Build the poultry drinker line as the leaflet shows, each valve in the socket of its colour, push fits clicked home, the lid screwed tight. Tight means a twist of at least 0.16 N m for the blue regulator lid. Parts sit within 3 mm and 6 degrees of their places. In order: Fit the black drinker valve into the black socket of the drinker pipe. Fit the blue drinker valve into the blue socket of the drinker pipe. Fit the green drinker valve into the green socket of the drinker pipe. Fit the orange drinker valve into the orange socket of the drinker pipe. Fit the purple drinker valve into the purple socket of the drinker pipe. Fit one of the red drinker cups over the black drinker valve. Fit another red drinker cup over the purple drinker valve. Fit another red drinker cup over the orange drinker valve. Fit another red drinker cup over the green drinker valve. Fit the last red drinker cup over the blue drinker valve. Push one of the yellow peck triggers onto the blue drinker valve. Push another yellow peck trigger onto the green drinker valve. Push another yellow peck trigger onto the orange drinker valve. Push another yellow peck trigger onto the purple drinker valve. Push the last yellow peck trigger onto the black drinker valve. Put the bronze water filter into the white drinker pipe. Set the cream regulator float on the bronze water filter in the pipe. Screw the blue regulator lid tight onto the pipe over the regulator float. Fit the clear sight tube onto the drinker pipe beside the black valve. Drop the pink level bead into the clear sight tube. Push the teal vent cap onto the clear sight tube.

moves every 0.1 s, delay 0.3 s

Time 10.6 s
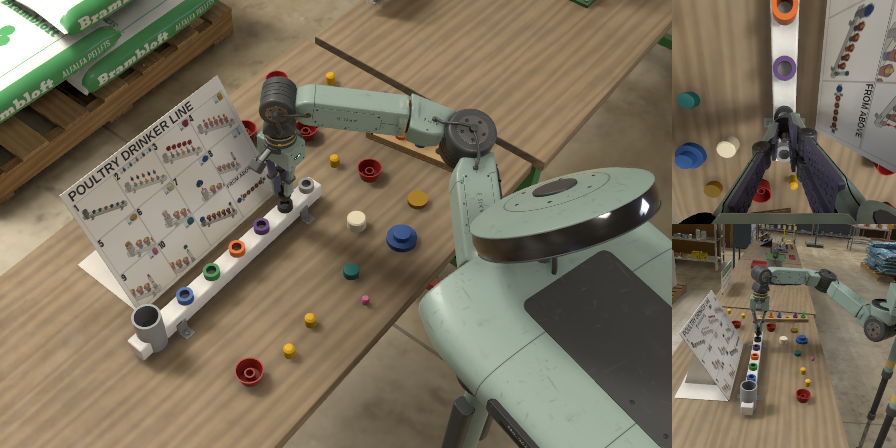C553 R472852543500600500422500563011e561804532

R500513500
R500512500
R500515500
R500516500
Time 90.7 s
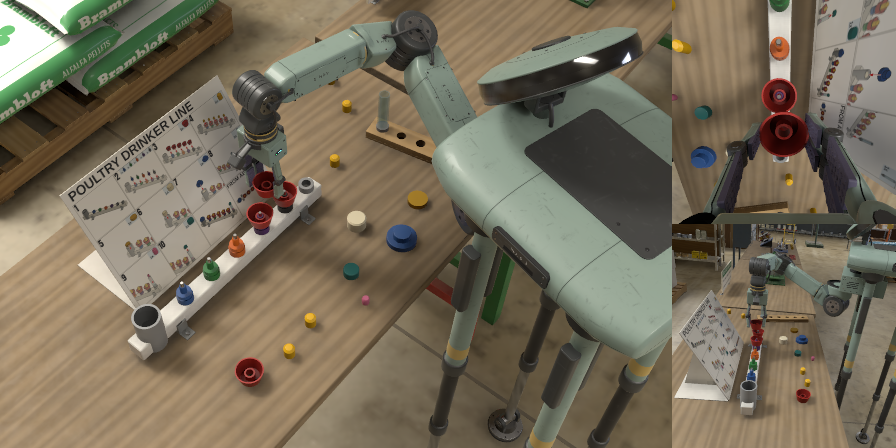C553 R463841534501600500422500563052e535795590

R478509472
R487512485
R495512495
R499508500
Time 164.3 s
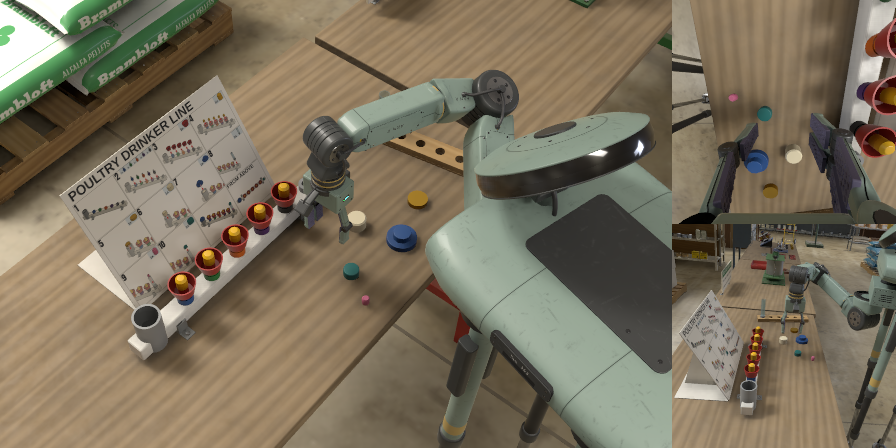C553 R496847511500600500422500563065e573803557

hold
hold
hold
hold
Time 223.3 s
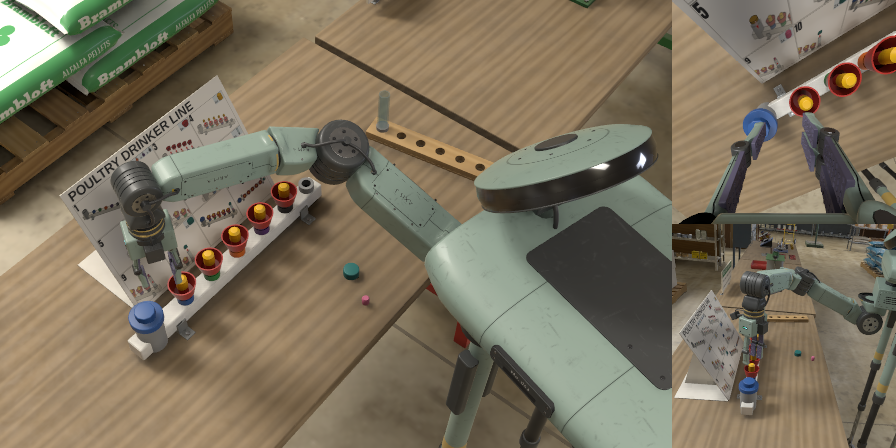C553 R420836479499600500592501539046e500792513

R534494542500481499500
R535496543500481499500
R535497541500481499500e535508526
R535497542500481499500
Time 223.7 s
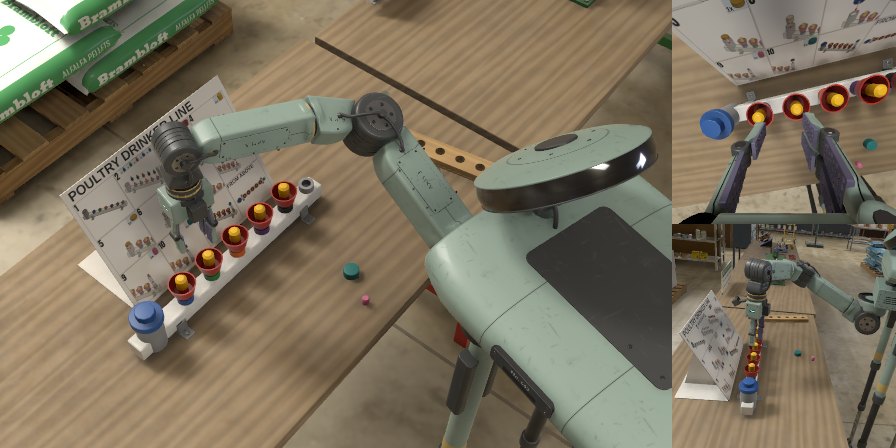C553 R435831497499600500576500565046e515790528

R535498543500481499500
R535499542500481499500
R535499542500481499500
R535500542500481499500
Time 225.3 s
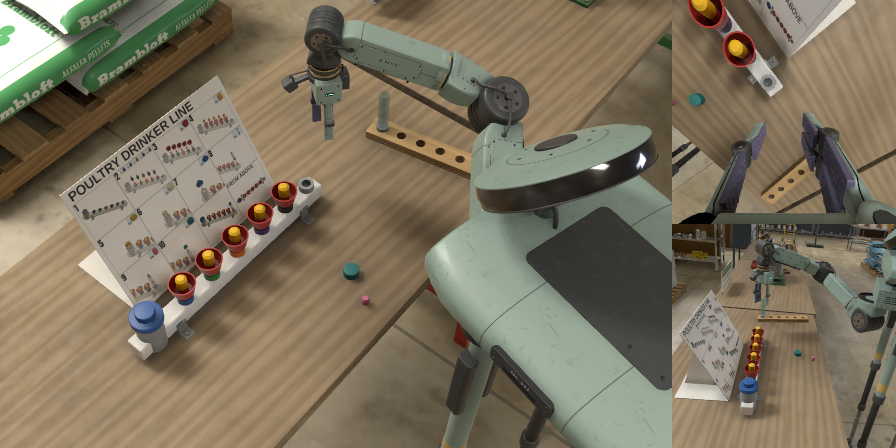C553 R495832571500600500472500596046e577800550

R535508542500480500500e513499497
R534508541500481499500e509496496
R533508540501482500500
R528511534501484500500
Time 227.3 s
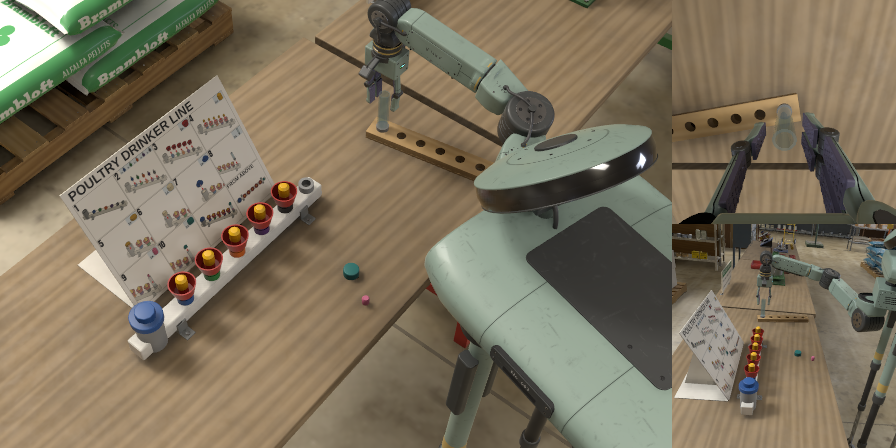C553 R526854609501600500422500563046e591810550

hold
R500500500500500500469
hold
hold
hold
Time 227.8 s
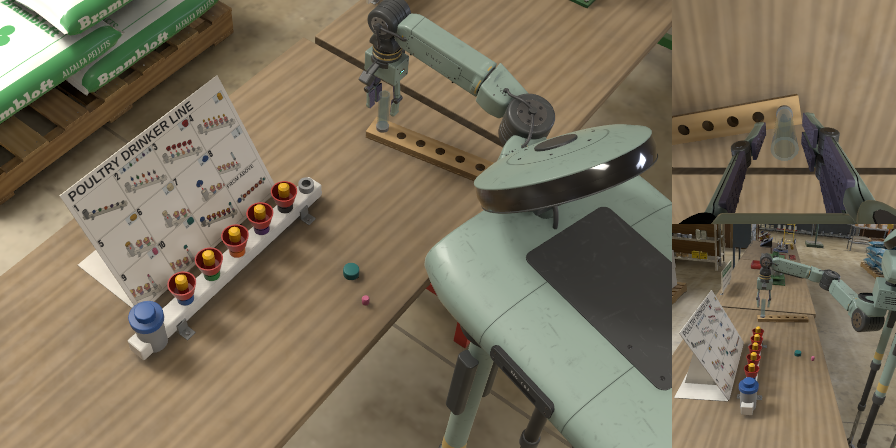C553 R526856609500600500422500563046e592812550

hold
hold
hold
hold
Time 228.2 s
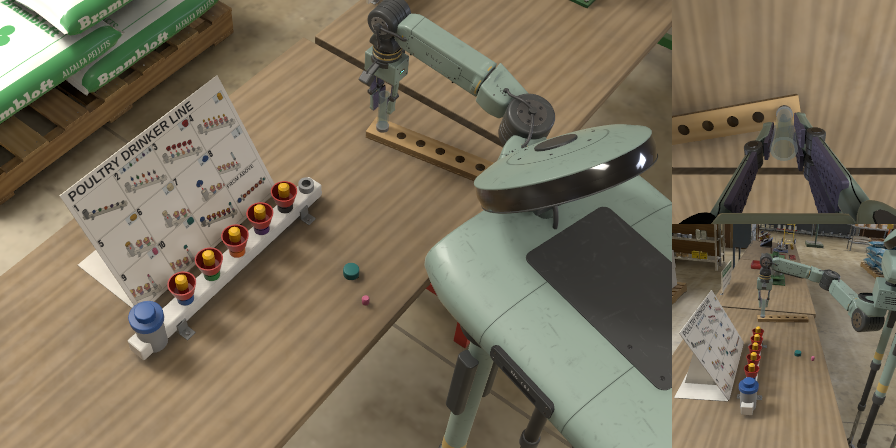C553 R526856609500600500422500563025e592812550

hold
hold
hold
hold
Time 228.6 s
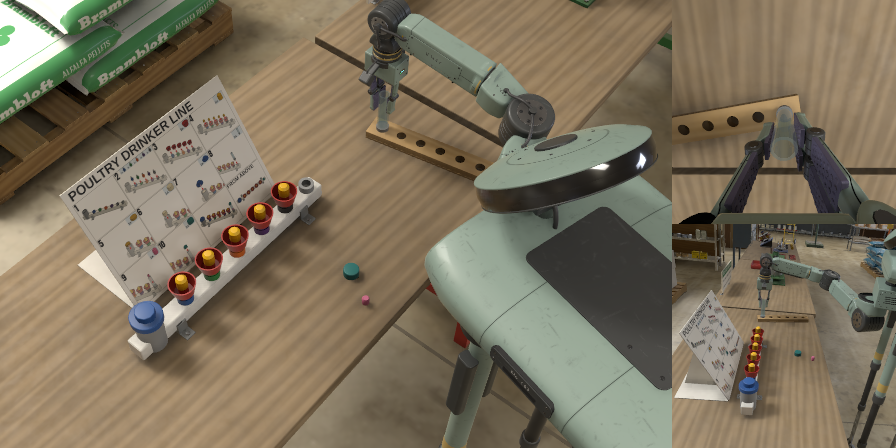C553 R526856609500600500422500563024e592812550

R500490500
R498480498
R492474490
R484474481
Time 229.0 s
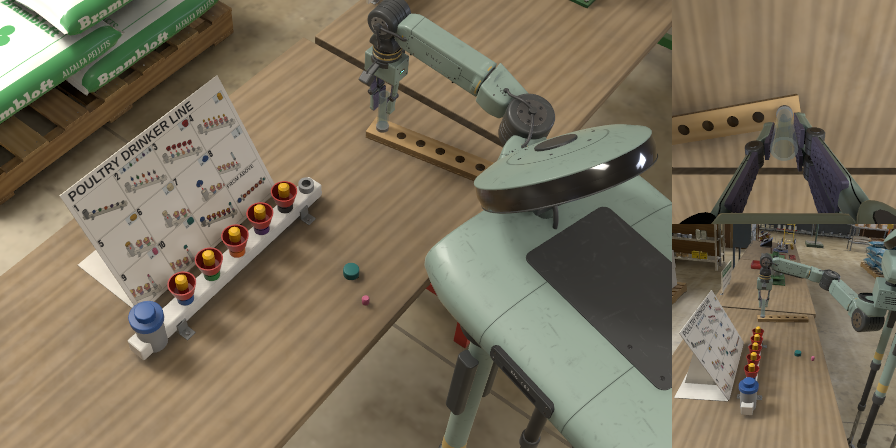C553 R526856609500600500422500563024e592812550

R476476472
R471479466
R469483463
R468485462
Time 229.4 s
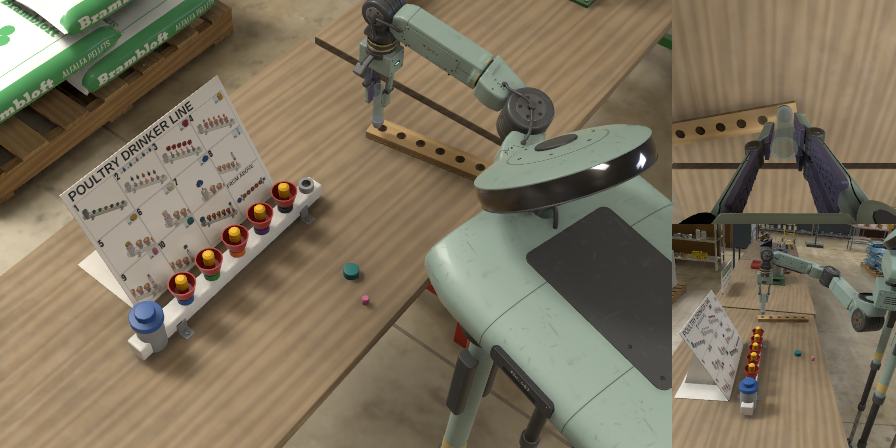C553 R522845603500600500422500563024e591807549

R467488462
R467489462
R466490461
R468493462
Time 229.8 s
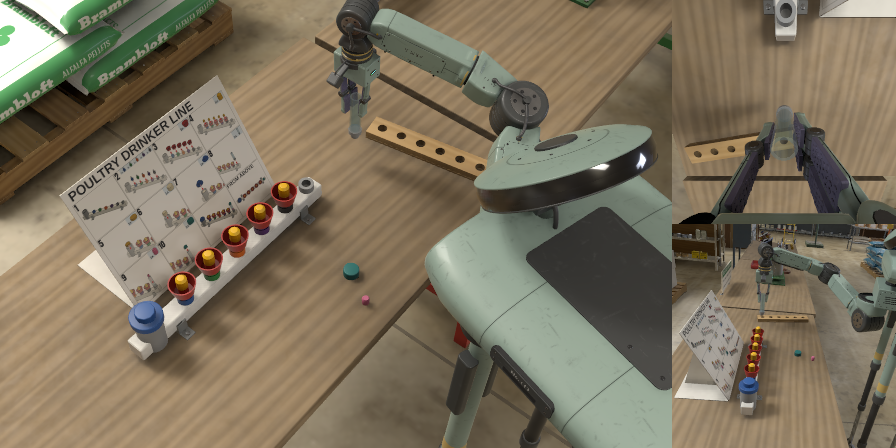C553 R508838587501600501422500563024e587802549

R467495462
R468498463
R473503469
R480508476
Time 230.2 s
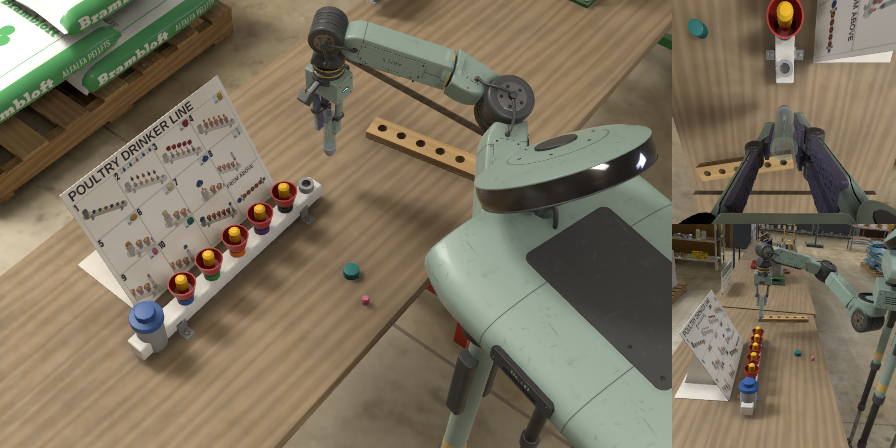C553 R494834570501600500422500563024e579798549

R489511486
R496511495
R499507499
hold
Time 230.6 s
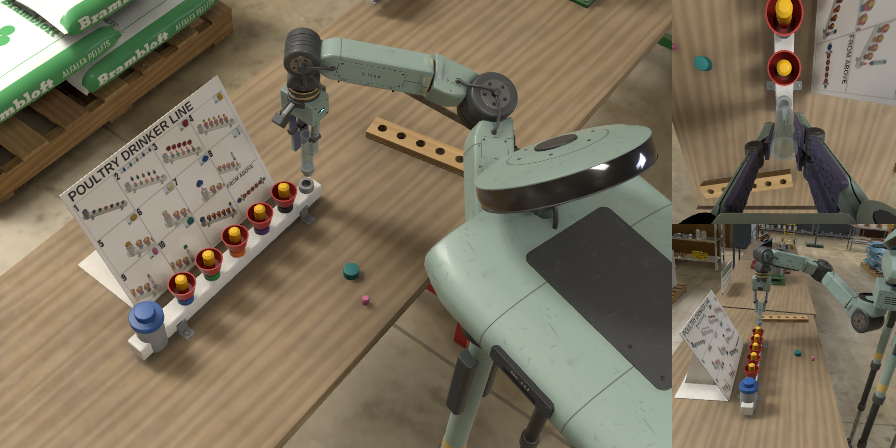C553 R483836558501600500422500563024e571797549

hold
hold
R501506500
R501512500
R501514501
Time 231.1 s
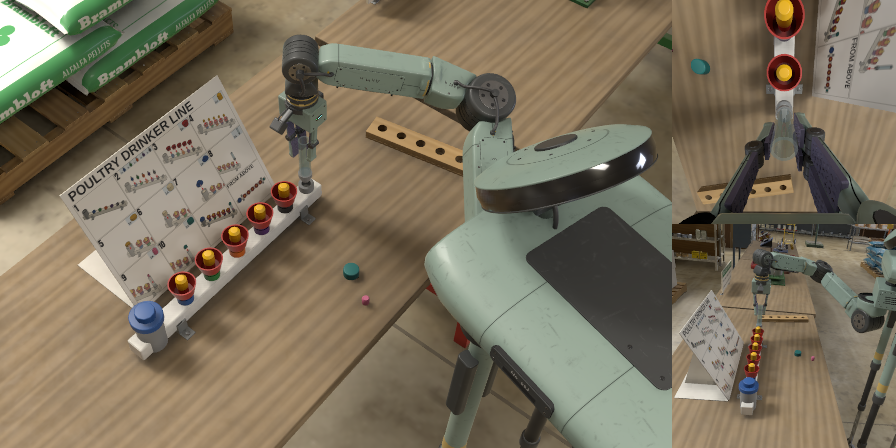C553 R483839557500600500422500563024e570798550

R501512501
R500512500
R500512499
R500512500
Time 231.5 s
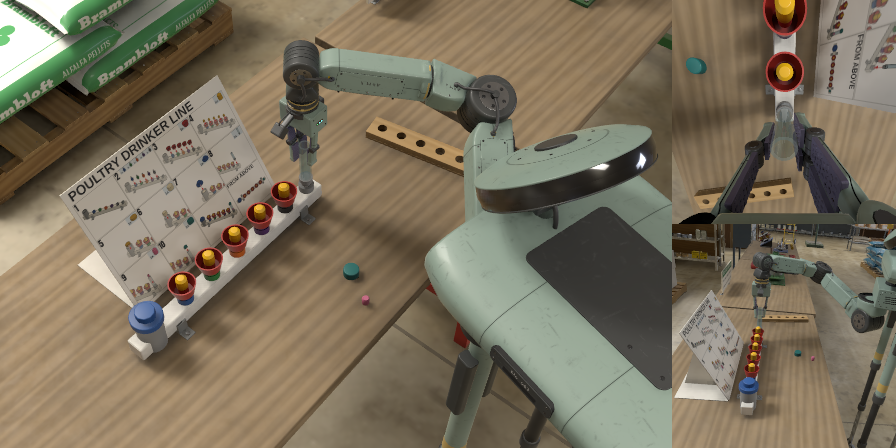C553 R483843557500600500422500563024e571800550

R500516500
R500517500
R501516500
R501510500
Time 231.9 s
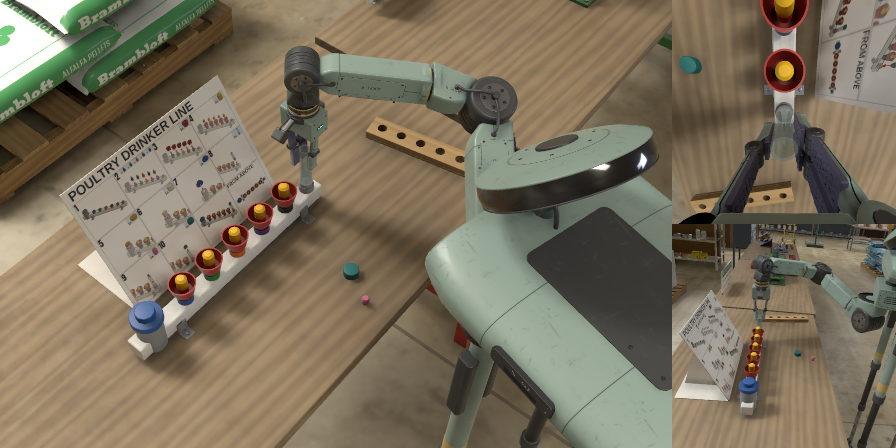C553 R483845557500600501422500563024e572801551

R501503500
R501500500
R501498500
hold
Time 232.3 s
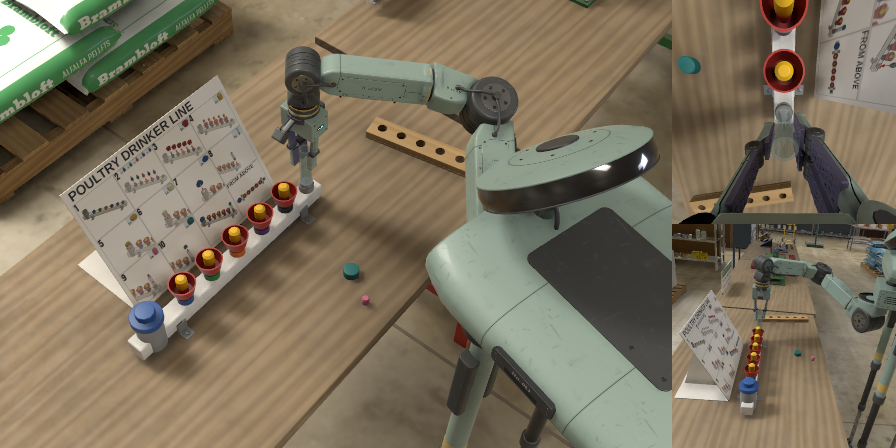C553 R483846557499600501423499563024e572801551

hold
R501498500499500499513
hold
hold
hold
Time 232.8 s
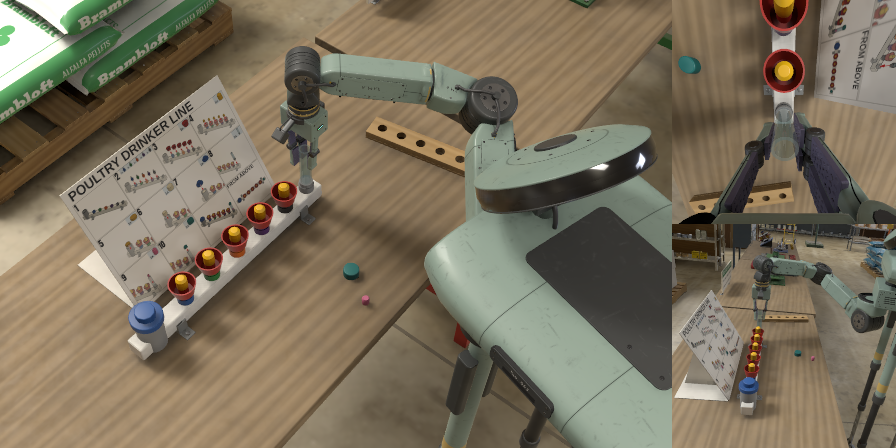C553 R483845557500600501422499563024e572801551

R499500499
hold
R500500500
hold
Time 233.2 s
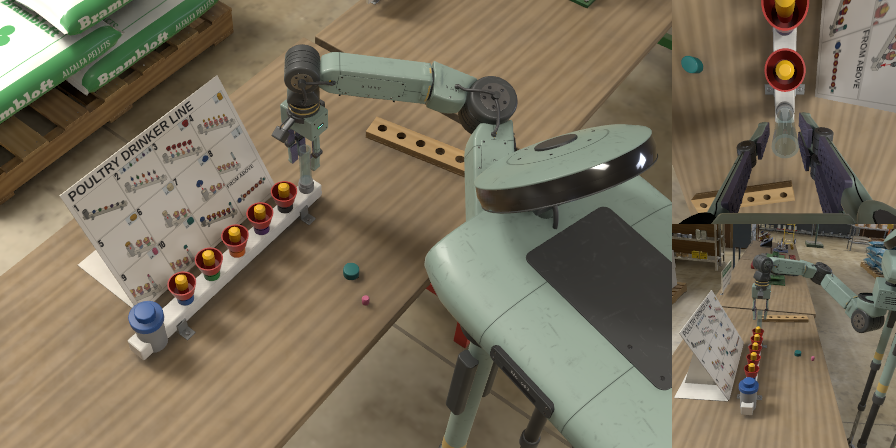C553 R483845557500600500422500563037e572801551

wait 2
R500491500
R500481500
R500470499
R501464498
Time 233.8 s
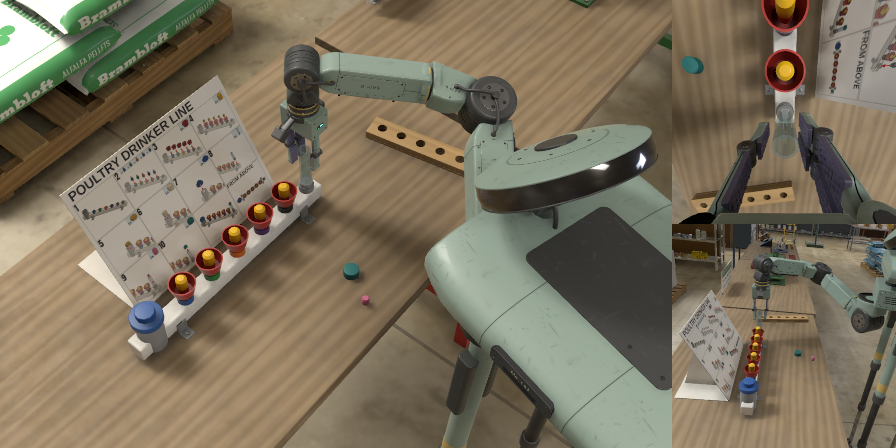C553 R483845557501600500422501563037e572801551

R502467490
R505477481
R508493471
R510506466
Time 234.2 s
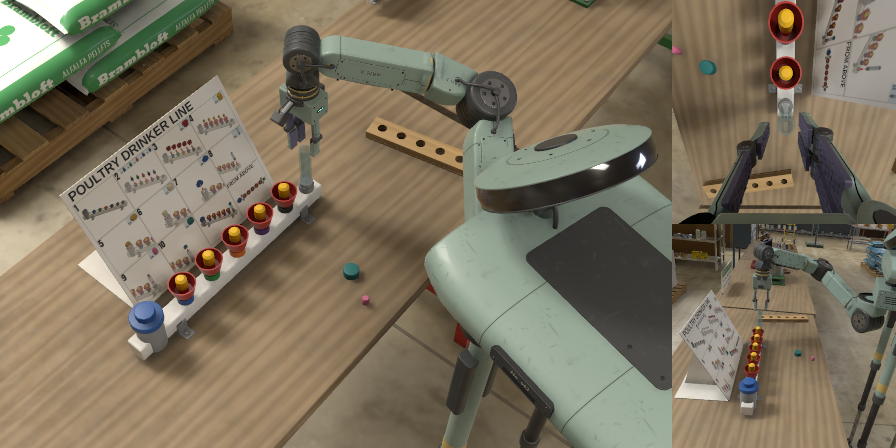C553 R484831556500600500422500563037e570796549

R509512468
R507513474
R504511482
R503507489
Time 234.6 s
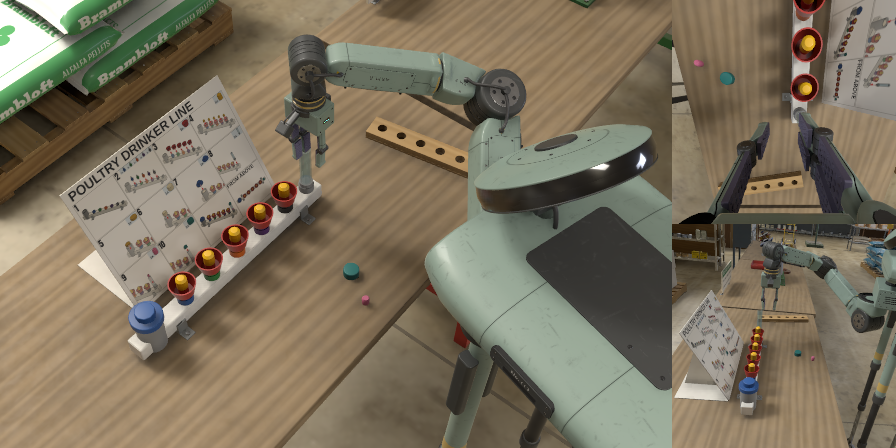C553 R487829544500600501422500563037e573792547

R502504495
hold
R500500500
hold
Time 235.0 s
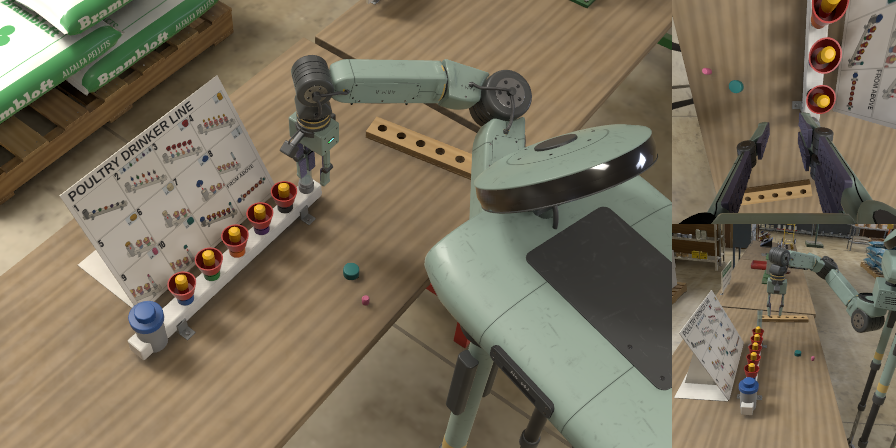C553 R489833537500600500422500563037e576793547

B499499500
B491497500
B476494500
B462491500
B455490500
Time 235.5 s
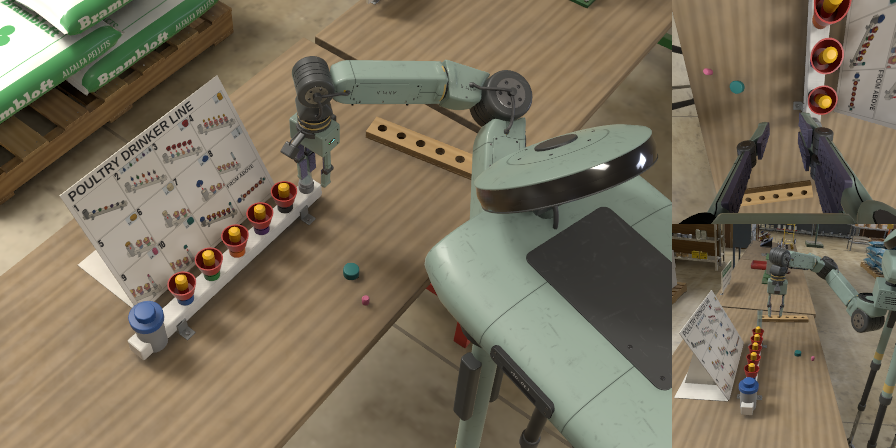C553 R490834536500600500422501563037e576793547

B458490500
B469493500
B487497500
hold
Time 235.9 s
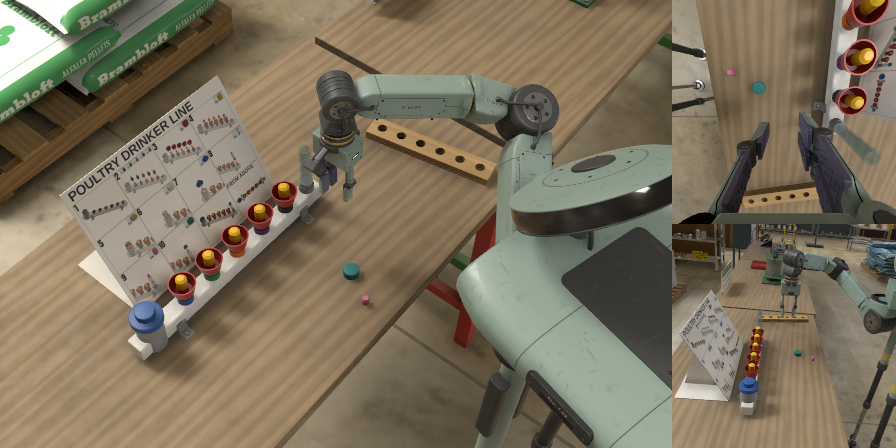C553 R502833525500600500422500563037e587793538

hold
hold
hold
hold
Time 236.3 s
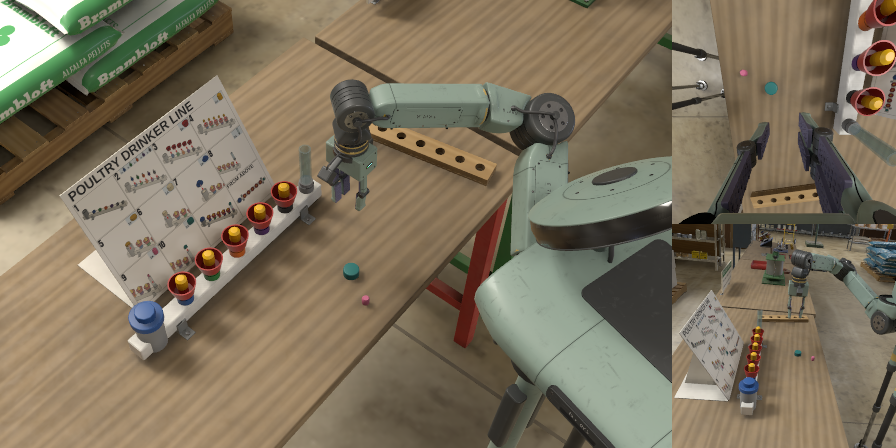C553 R506834522500600500422500563037e594793532

hold
R502496495
R503495488
R506505478
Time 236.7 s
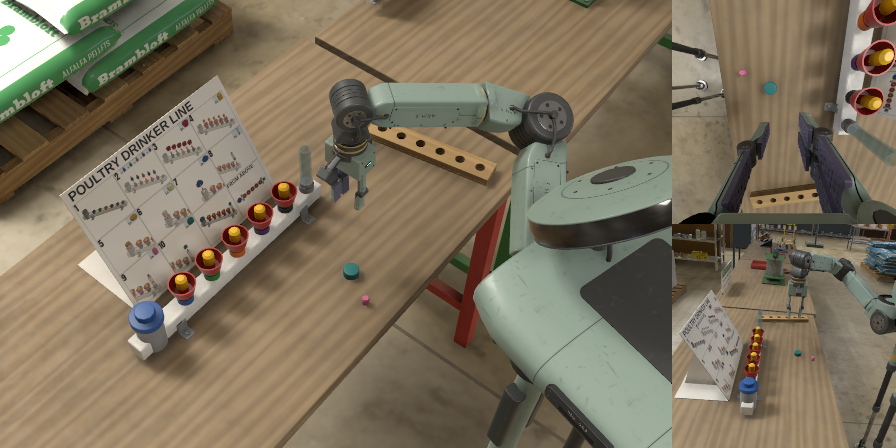C553 R506834522500600500422500563037e593793533

R508518470
R509527466
R510533465
R510537467
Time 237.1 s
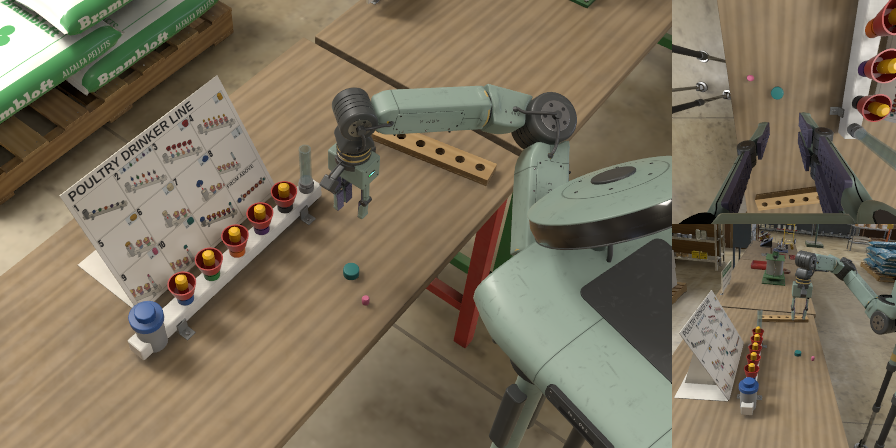C553 R508835515500600500422500563037e594792532

R508537470
R507539472
R506539477
R505535484
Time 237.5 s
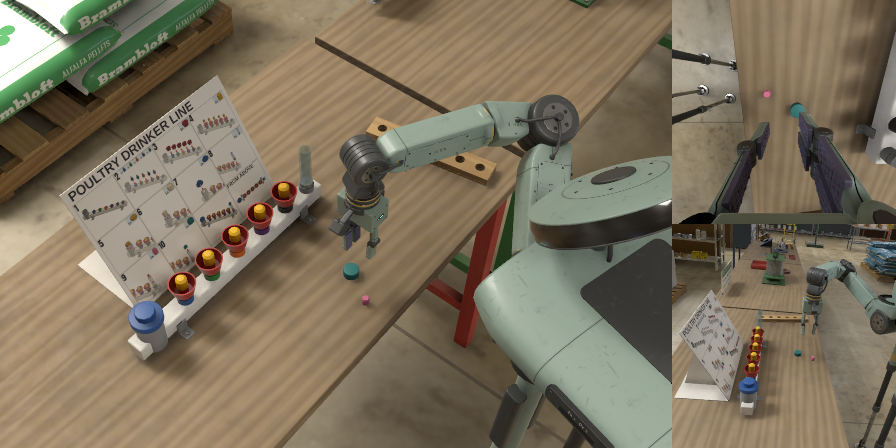C553 R512849501500600500422500563037e596795533

R503530489499499501500
R501521495
R501514498
R500507500
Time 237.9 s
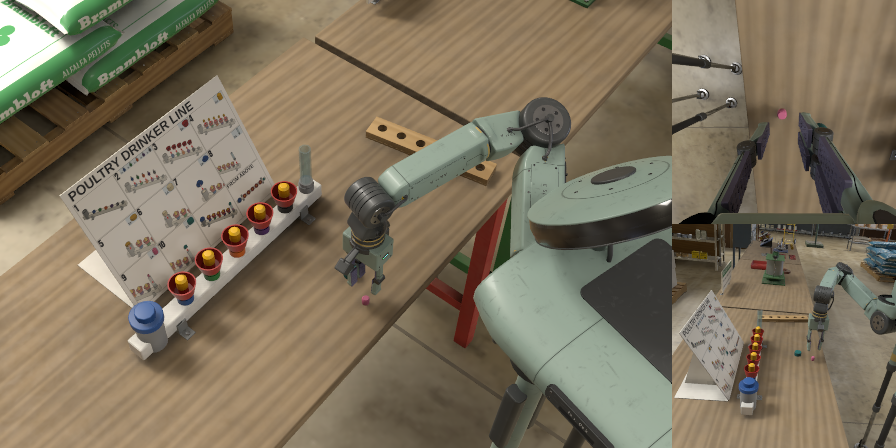C553 R515865492500600500422500563037e594799535

hold
hold
hold
hold
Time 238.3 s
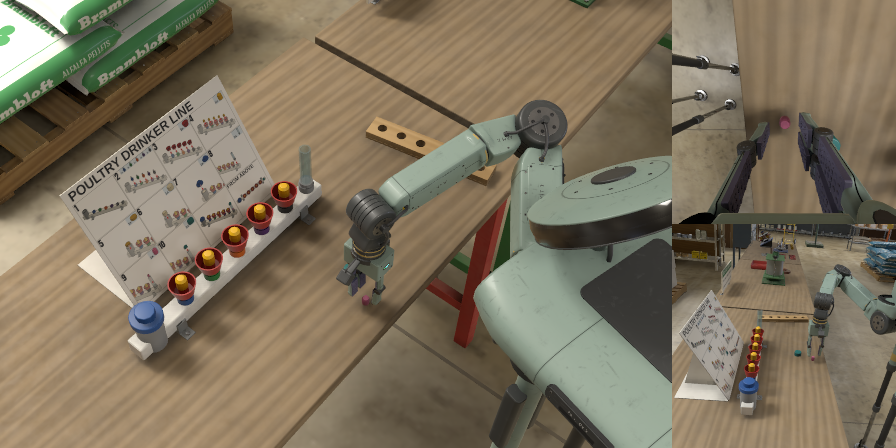C553 R515870491500600500422500563037e594802536

R500507500
R500513500
R500514500
R500510500
R500505500
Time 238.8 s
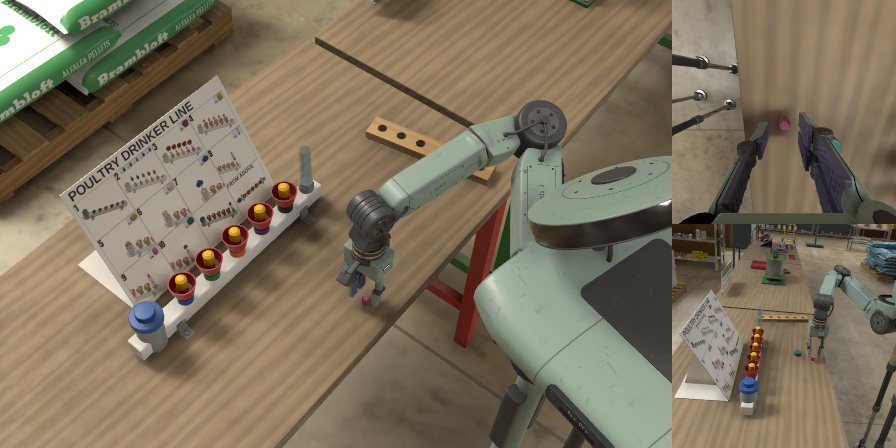C553 R515872491500600500422500563037e593803536

hold
hold
R500500500500500500473
hold
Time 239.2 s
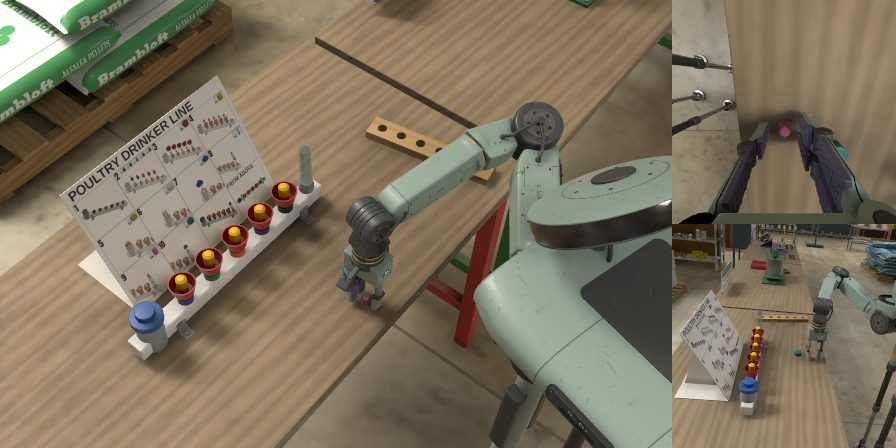C553 R515876491500600500422500563037e593804537

hold
hold
hold
hold
hold
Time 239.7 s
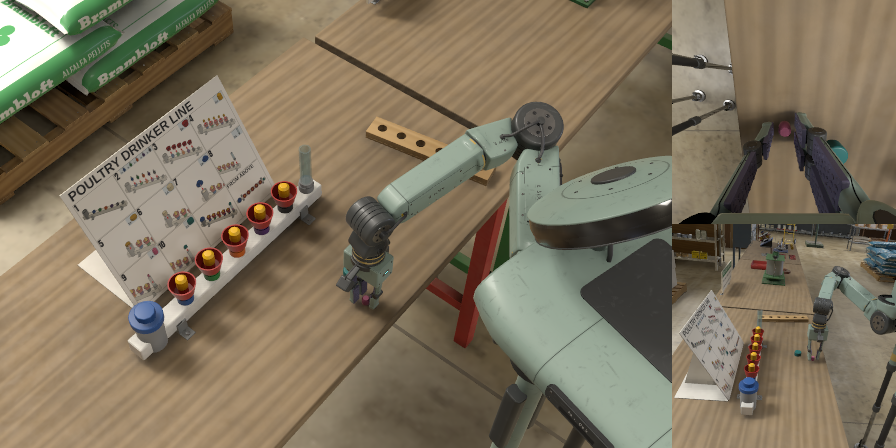C553 R515876491500600500422500562022e593804537

R500500500500500500494
R500500500500500500504
hold
hold
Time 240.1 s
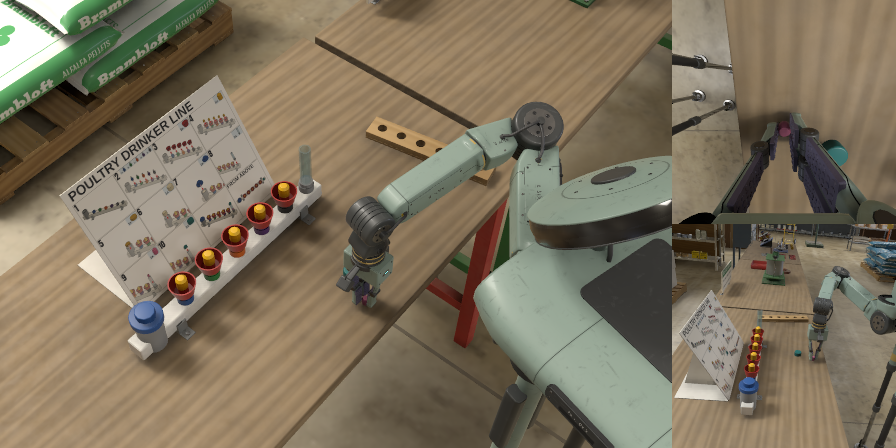C553 R515876491500600500422500563014e593804537

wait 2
R499490501
R498478505
R494469515
R489464525
